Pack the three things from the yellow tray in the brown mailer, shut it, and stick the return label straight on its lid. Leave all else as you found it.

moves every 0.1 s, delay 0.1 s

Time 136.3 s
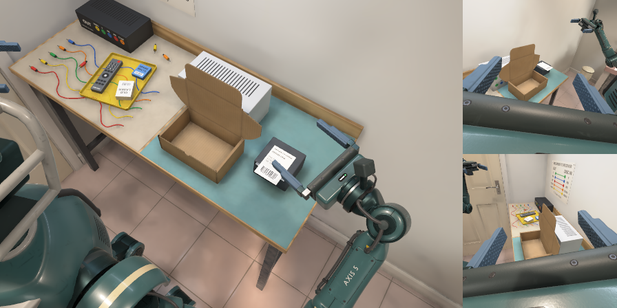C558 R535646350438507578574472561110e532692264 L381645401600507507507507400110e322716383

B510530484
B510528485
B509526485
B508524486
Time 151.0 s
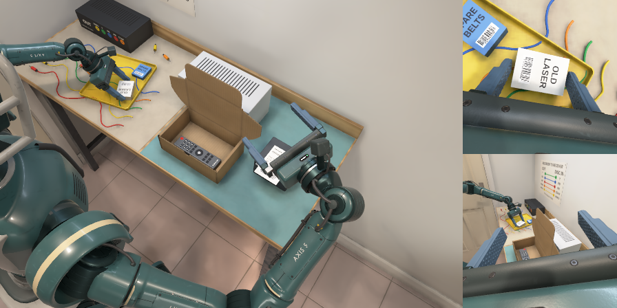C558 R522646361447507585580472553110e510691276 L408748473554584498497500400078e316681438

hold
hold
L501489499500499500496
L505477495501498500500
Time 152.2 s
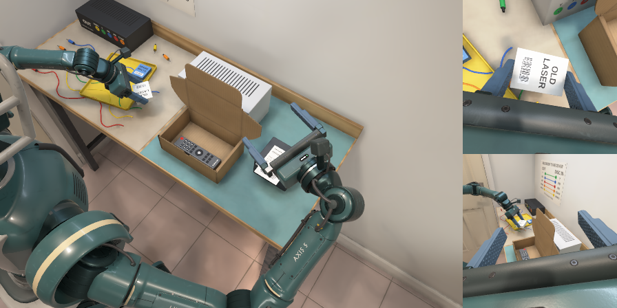C558 R522646361447507585580472553110e510691276 L433727451555581521535501406074e326683443

L538490464500481499500e563514509
L538493464499482500500e570514503
L539496462498482501500e575514496
L538500463498482502500e576511488
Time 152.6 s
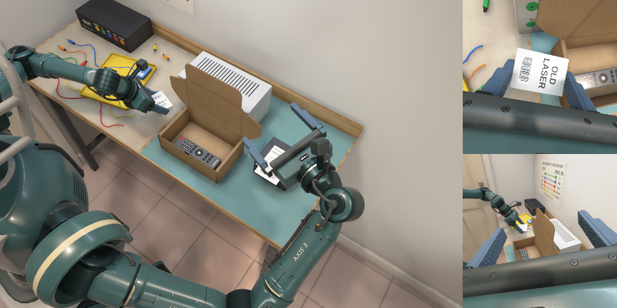C558 R522646361447507585580472553110e510691276 L450724436548581534559500419074e352689446

L539501462499482502500e575506482
L537502463498483502500e570493479
L530501469498486501500e555482482
L522501477499489501500e540478486
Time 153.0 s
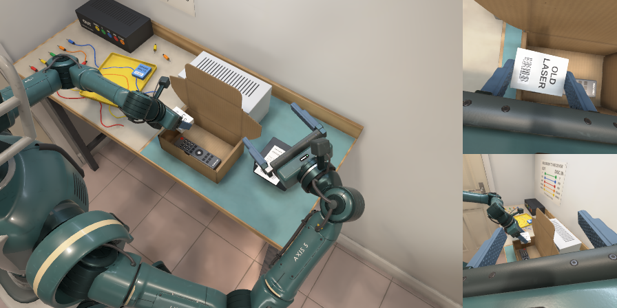C558 R523646361447507585580473553110e510691276 L466724420535583543578500437074e383691440

L512501488e521487492
L504500496e506495498
L500500499499500500500
L499500500
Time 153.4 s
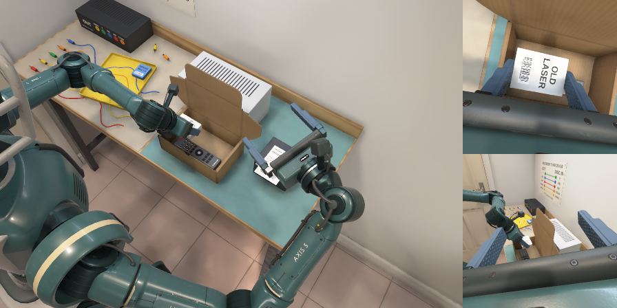C558 R522646361447507585580472553110e510691276 L471724416531584545582500443074e394685436

L500502501
L504509505
L508519509
L513530514
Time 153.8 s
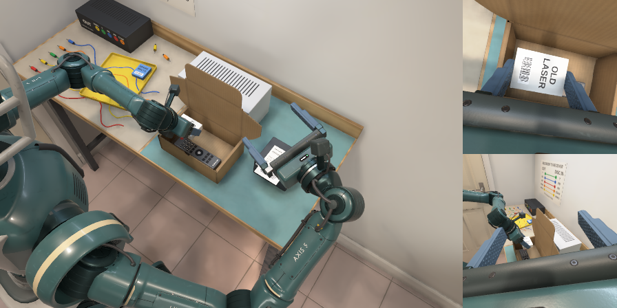C558 R522646361447507585580472553110e510691276 L472727417531584545582500443074e394686436

L516536517
L513535515
L509529510
L505524505
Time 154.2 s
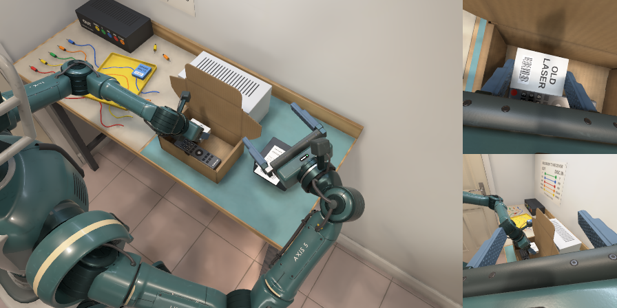C558 R523646361447507585580472553110e510691276 L477741423531584545582501443074e394691434

L502520502
L501512500
L500505500500500500510
L500501500
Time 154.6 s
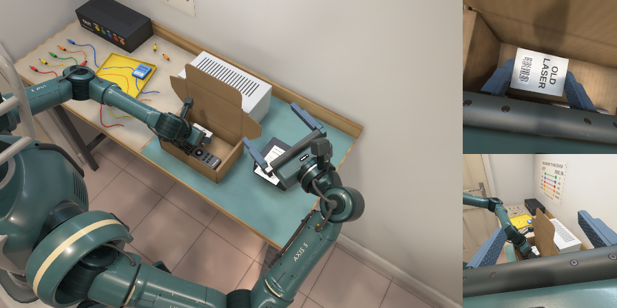C558 R522646361447507585580472553110e510691276 L478748424531584545582500443074e394695433

hold
hold
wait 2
L497490497
L494478493
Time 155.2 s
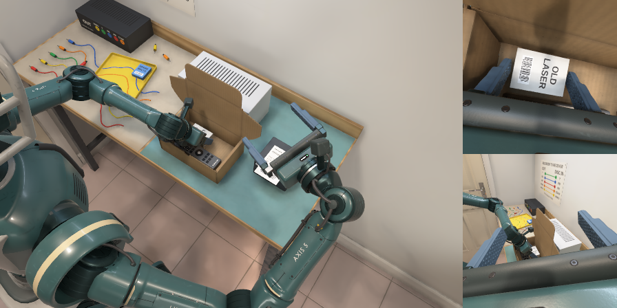C558 R522646361447507585580472553110e510691276 L478749424531584545582500443084e394695433

L491464488
L487457487500500500460
L478461498502500498460
L469471513505499497460
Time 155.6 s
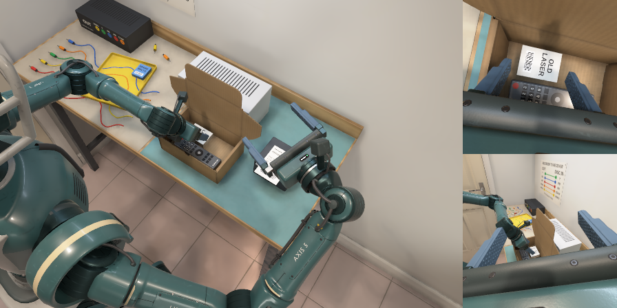C558 R522646361447507585580472553110e510691276 L474735420531584545582500443082e394690435

L463485526506498496460
L461494534507497496460e456493521
L460500538507497496461
L462500539506498496500
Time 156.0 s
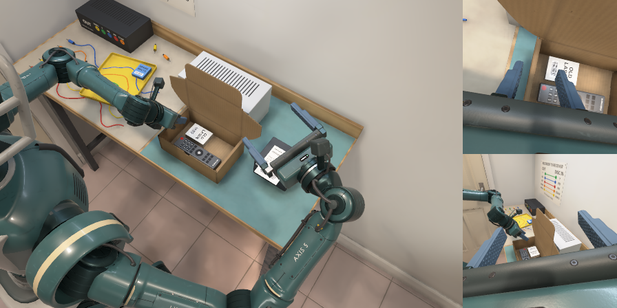C558 R522646361447507585580472553110e510692276 L460727429535578552583500445046e379686443

L463501540505498497500
L464501541504497498500
L466502542501497499500
L469502543499498500500e453487501
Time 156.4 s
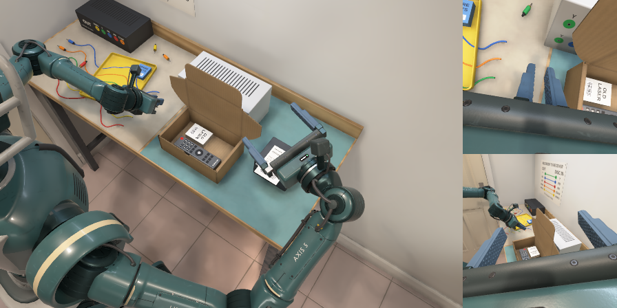C558 R522646361447507585580472553110e510692276 L443727446536572559585500448016e357685448

L471502545497498501500
L473501546496497502500
L474502547494497503500
L476502547493498504500
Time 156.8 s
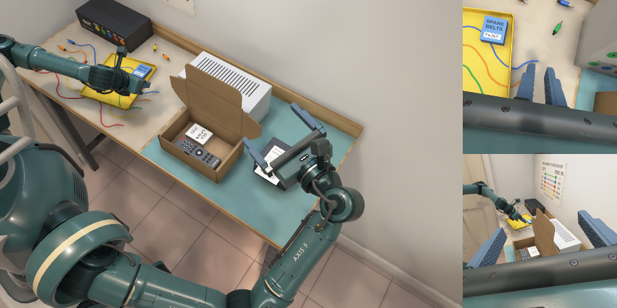C558 R522646361447507585580472553110e510691276 L430728465533574558587499451016e339680447

L476502546493498504500
L477502544494498504500
L481501537495498503500
L486501527496499502500
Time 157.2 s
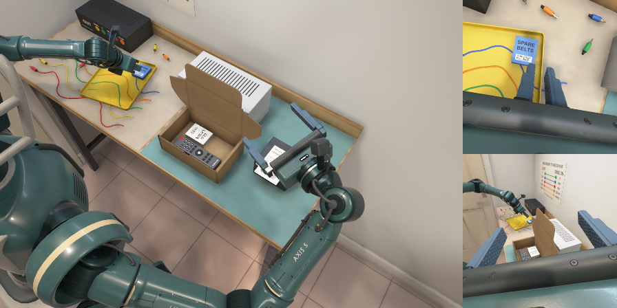C558 R522646361447507585580472553110e510692276 L420729485527581551588500453016e331677446

L493500514
hold
hold
hold
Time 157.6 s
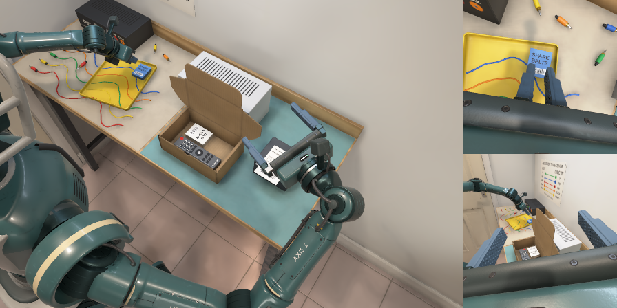C558 R522646361447507585580472553110e510691276 L416729492525584549589500454016e330676445

L502510502e506499502
L505521505
L508531509
L509535512
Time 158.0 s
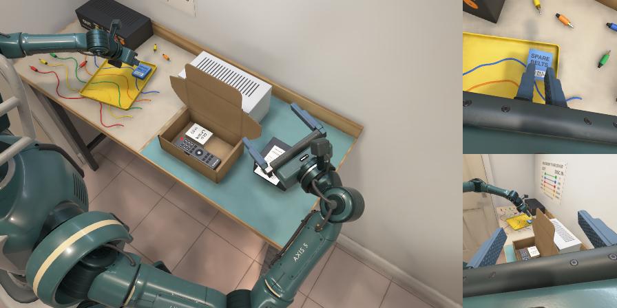C558 R522646361447507585580472553110e510692276 L417735494525584549589500454016e332677446

L507529510
L504519506
L501509503500499500500
hold
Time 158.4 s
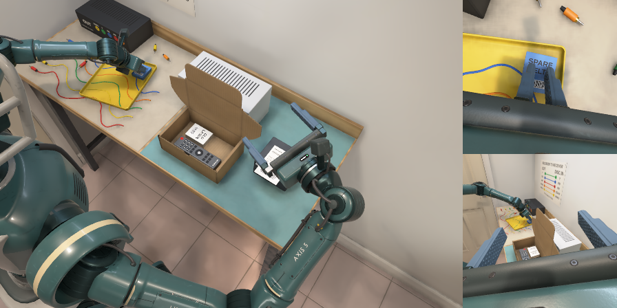C558 R522646361447507585580472553110e510692276 L420745497525584549589500454016e337681446

hold
hold
L497501501
L494501503
L492502504
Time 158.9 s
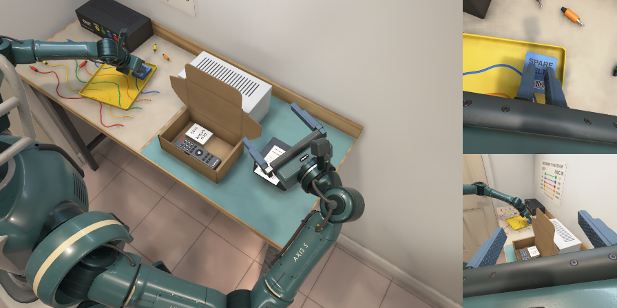C558 R523646361447507585580472553110e510692276 L419745498525584549589500455016e337682446

L492500504
L493493502
L496485499500500500540
L497478494500501500540
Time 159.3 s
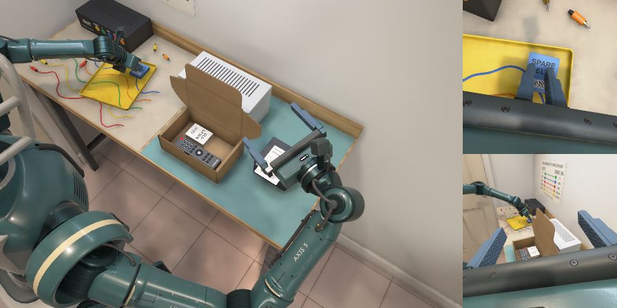C558 R522646361447507585580472553110e510692276 L416744499525584549589500455016e335681446

L496477490500500500540
L495480490500500500540
L496483491
L497489494
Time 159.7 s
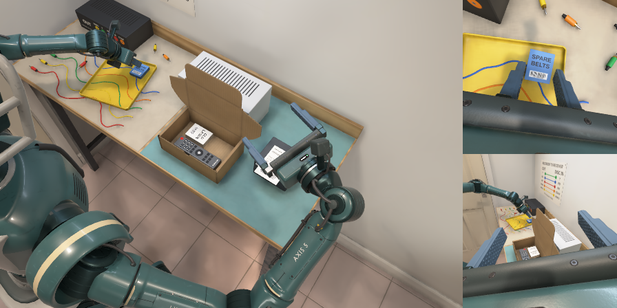C558 R522646361447507585580472553110e510692276 L415735495525584549589500455048e331678445

hold
hold
hold
L502511503
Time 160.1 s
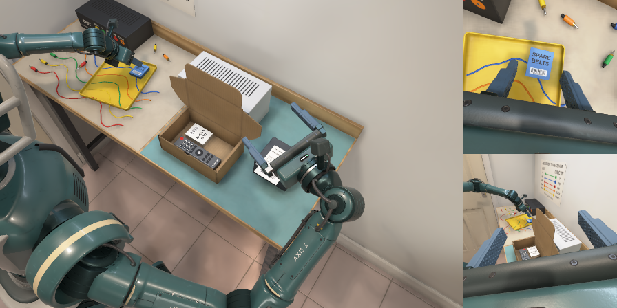C558 R522646361447507585580472553110e510692276 L414733494525584549589500455066e329677445

L504522505
L505527506
L505525508
L504522508e510505502
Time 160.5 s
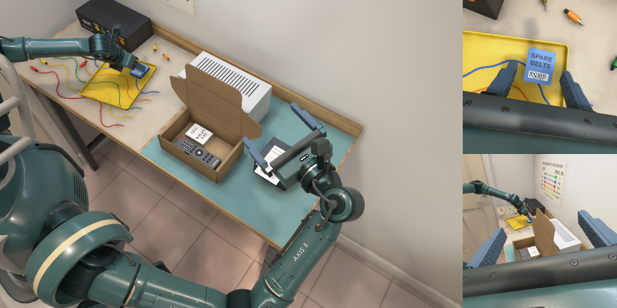C558 R522646361447507585580472553110e510692276 L416741496525584549589500454066e332680445

L504519507500500500480
L504511505
L503505501
L501501500
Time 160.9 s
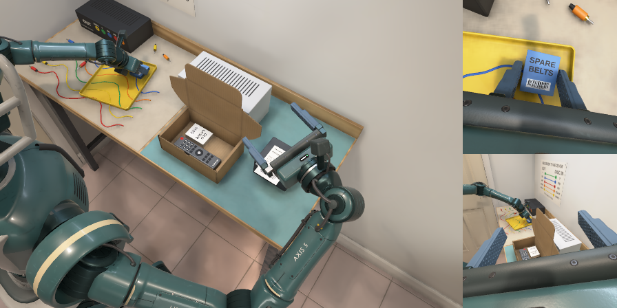C558 R522646361447507585580472553110e510692276 L417748498525584548589500454053e336682446

hold
hold
L500501500500500500496
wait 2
L501489498
L503477493
L508468481502501499500
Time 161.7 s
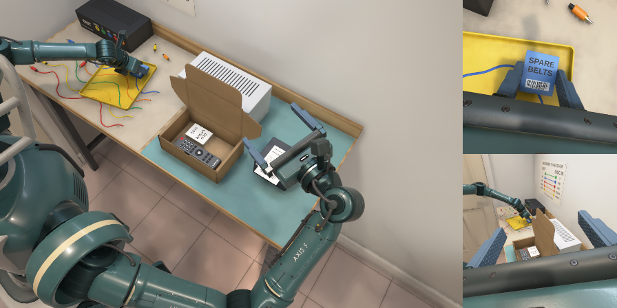C558 R522646361447507585580472553110e510692276 L418747498525584549589500454049e336682446

L512469466504502498500
L516472456505502498500
L518477453505501497500
L519480451505501497500
